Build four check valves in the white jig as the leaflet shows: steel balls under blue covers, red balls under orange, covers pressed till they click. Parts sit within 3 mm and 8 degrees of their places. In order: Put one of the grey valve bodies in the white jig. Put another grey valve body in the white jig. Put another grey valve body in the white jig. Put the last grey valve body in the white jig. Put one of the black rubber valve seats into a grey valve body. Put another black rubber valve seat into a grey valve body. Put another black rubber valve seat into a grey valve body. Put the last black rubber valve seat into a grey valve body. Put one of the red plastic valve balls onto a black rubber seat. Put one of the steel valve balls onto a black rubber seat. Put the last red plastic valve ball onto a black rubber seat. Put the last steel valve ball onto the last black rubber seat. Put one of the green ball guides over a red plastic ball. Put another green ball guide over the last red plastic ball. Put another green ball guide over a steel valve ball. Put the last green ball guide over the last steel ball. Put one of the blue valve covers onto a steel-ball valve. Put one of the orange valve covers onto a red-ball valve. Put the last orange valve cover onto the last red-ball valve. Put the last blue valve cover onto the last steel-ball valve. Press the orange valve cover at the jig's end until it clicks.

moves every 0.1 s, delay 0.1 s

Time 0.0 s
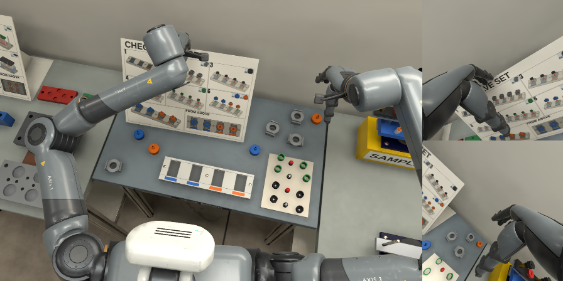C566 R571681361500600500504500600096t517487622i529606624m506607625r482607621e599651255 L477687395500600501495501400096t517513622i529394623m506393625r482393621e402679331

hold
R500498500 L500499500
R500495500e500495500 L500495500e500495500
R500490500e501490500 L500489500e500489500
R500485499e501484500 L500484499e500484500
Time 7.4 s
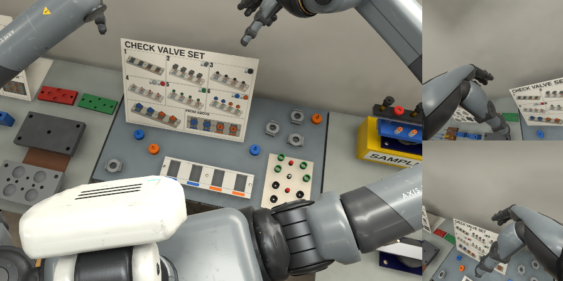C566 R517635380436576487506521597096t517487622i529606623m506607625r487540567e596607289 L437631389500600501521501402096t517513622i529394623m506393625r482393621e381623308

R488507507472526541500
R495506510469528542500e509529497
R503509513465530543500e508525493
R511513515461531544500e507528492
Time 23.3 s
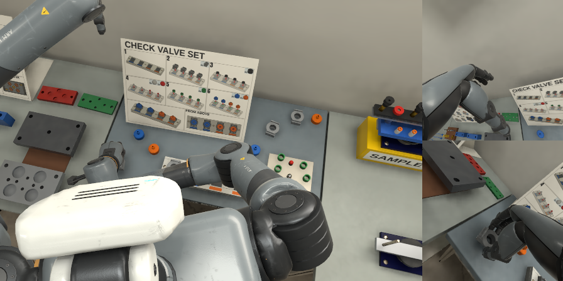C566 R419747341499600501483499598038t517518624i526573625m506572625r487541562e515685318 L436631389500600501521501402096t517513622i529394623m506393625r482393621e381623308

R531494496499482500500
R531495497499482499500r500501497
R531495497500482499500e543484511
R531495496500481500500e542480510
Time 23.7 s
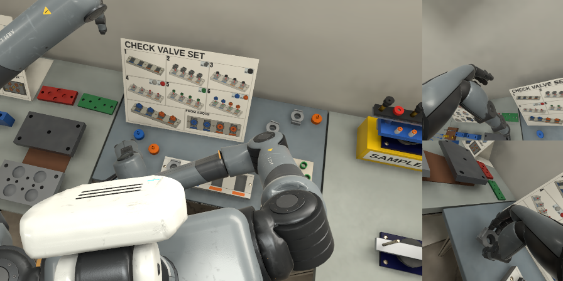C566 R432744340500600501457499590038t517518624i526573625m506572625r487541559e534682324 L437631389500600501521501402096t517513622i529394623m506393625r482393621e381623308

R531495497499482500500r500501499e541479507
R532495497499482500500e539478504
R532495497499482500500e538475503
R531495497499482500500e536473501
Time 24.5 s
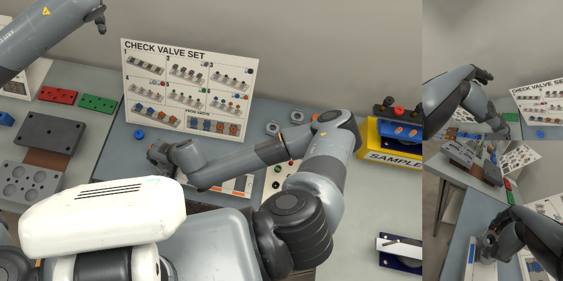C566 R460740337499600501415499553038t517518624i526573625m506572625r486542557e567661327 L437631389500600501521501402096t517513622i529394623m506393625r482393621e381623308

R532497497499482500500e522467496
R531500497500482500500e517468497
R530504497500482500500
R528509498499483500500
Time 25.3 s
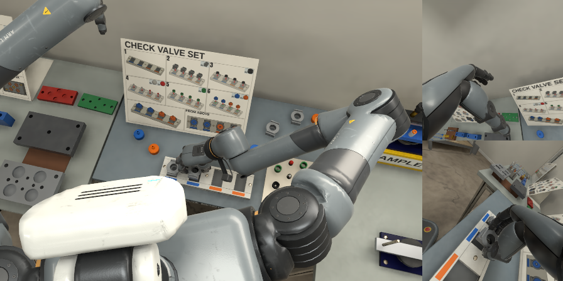C566 R483744335499600501400499505038t517518624i526573625m506572625r486542557e578641326 L437631389500600501521501402096t517513622i529394623m506393625r482393621e381623308

R499500500
hold
R500500500
hold
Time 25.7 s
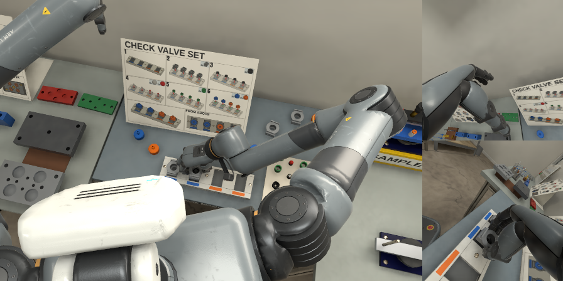C566 R484745335500600501400500503038t517518624i526573625m506572625r486542557e577640327 L437631389500600501521501402096t517513622i529394623m506393625r482393621e381623308

R500502500
R498506500
R498508500
R499506499
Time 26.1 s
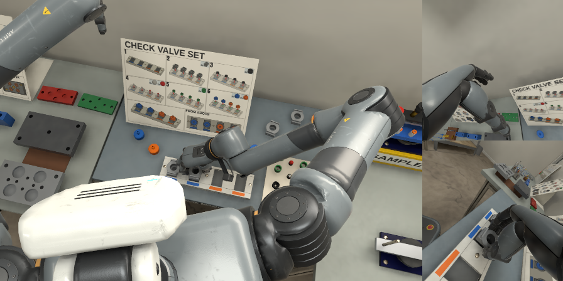C566 R483747335500600501400500503038t517518624i526573625m506572625r486542557e576641327 L437631389500600501521501402096t517513622i529394623m506393625r482393621e381623308

R500505500t502514497m500493498
R500505500
R500504500
hold
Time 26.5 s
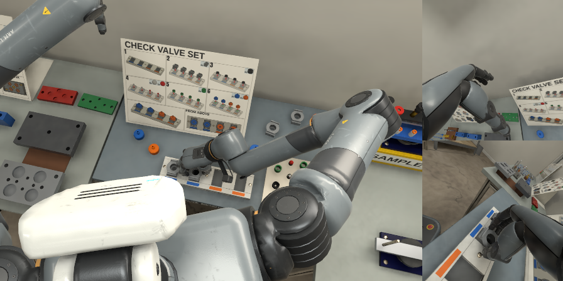C566 R483749335500600501400500503038t517518623i526573625m506572625r486542557e576644327 L437631389500600501521501402096t517513622i529394623m506393625r482393621e381623308

hold
Rt501511499i500494499m500495499
R500500500500499500500t500504500i500498500m500498500
R500500500500500500500t500499500i500501500m500501500
Rt500499500m500501500
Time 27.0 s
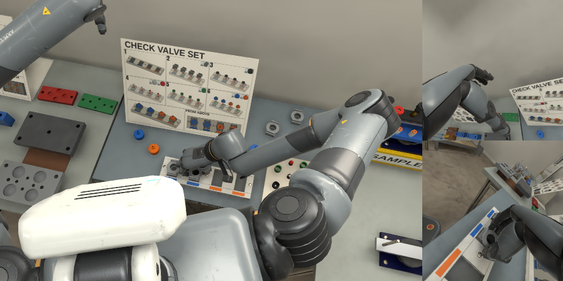C566 R483749335500600501400499502038t517517624i526573625m506572625r486542557e576644327 L437631389500600501521501402096t517513622i529394623m506393625r482393621e381623308

Rt500499500i500502500m500502500
Rt500498500i500503500m500503500
R500495499t500495500i501508500m500508500r500499501
R501489499t500493500i501511500m500511500r500499505
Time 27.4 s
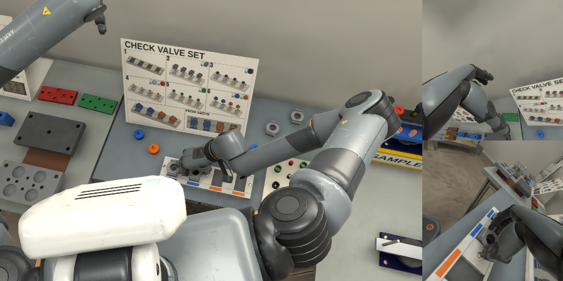C566 R483749335500600501400500503043t517515624i526576625m506575625r486542557e576644327 L437631389500600501521501402096t517513622i529394623m506393625r482393621e381623308

R509483499500502500500t500496500i501507500m500508500r500498506
R520480499500504500500i500502500r500498506
R535485498500505500500r500499505
R548493498500506500500r500500504
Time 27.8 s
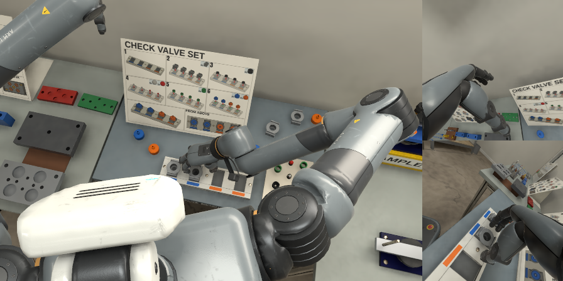C566 R489742335499600501400499507057t517510624i527584625m506584625r487540563e580638324 L437631389500600501521501402096t517513622i529394623m506393625r482393621e381623308

R554499499499506500500m500499500
R554502502499506500500
R552502509500506500500
R550503515500506500500
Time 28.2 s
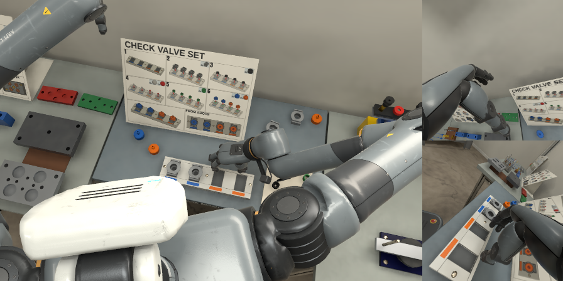C566 R512741335499600501401499516056t517510624i527583625m506583625r487540566e592630310 L437631389500600501520501402096t517513622i529394623m506393625r482393621e381623308

R546502522500506500500
R544502529500506499500
R539502536500507499500
R534502541500507500500
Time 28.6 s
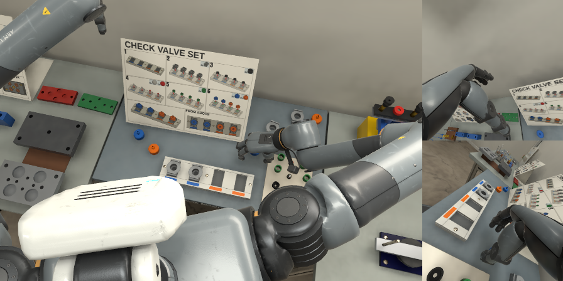C566 R532742346500600501403500525056t517510624i527583625m506583625r487540566e594623305 L437631389500600501521501402096t517513622i529394623m506393625r482393621e381623308

R528502544500506500500e493504513
R524502547500506500500e492508515
R521504546500506500500
R518507541500505499500
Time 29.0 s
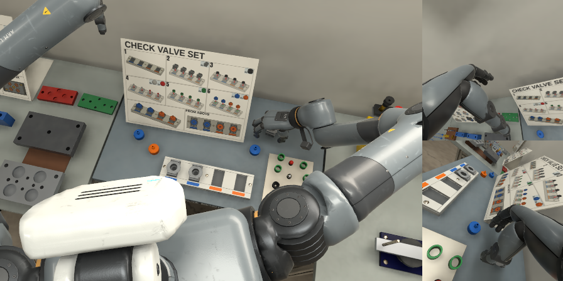C566 R544744366500600500406500534056t517510624i527583625m506583625r487540566e591625310 L437631389500600501521501402096t517513622i529394623m506393625r482393621e381623308

R512510529500504499500
R507512517500503500500
R503508507
hold
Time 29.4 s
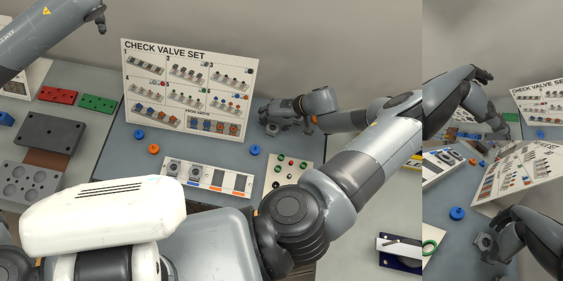C566 R549748377500600499408500539056t517510624i527583625m506583625r487540566e587630317 L437631389500600501521501402096t517513622i529394623m506393625r482393621e381623308

hold
hold
hold
hold
R500511500t500505500i500496500m500494500
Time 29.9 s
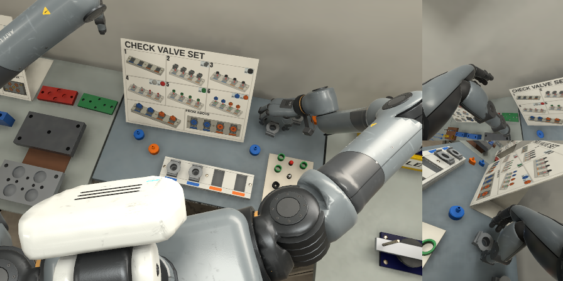C566 R549748377500600500408500539056t517510624i527583625m506583625r487540566e587631318 L437631389500600501521501402096t517513622i529394623m506393625r482393621e381623308

R500521499
R500516499
Rt500504500i500495500m500494500
Rt500504500i500495500m500494500
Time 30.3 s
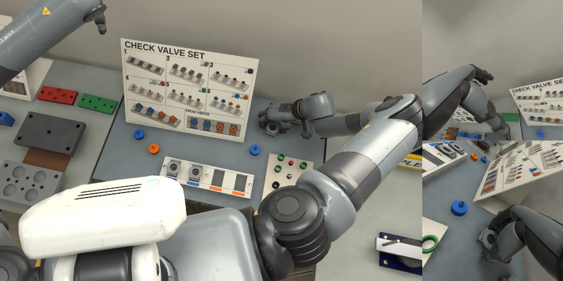C566 R549754377500600499408500539048t517514624i527580625m506578625r487540566e585636319 L437631389500600501521501402096t517513622i529394623m506393625r482393621e381623308

Ri499494500m500494500
Rt500499500i499494500
Ri499493499m500499499
Rt500501500i500498499m500498499
